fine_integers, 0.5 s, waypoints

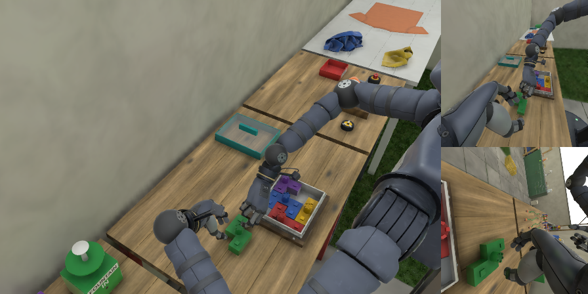R 445 135 110, 39 35 -85, -68 74 -1, 44, tips 15 18 125, 24 77 125, 6 76 126, -10 41 66, -21 39 59. L 401 302 264, -39 -37 -85, -69 73 0, 34, tips 15 -22 124, 24 -71 125, 6 -71 125, -10 -41 65, -22 -39 60. Base. Camera 50 727 1054, 48 -56 -67, -75 -67 2
44505,13494,10977,-9482,24303,2589,4367,1491,1782,12452,2350,7665,12541,614,7634,12580,-1019,4055,6615,-2117,3910,5940,40149,30161,26400,9583,-24217,2827,3375,1511,-2232,12398,2393,-7078,12548,635,-7136,12533,-980,-4072,6536,-2150,-3924,5977,0,0,0

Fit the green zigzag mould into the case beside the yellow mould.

45284,14724,9177,-9343,24282,2562,4360,1504,1756,12453,2346,7633,12607,611,7640,12576,-1023,4054,6618,-2156,3913,5960,40103,30135,26377,9503,-24170,2986,3405,1522,-2181,12404,2394,-7152,12545,632,-7141,12530,-984,-4074,6483,-2128,-3924,5980,87,0,-3
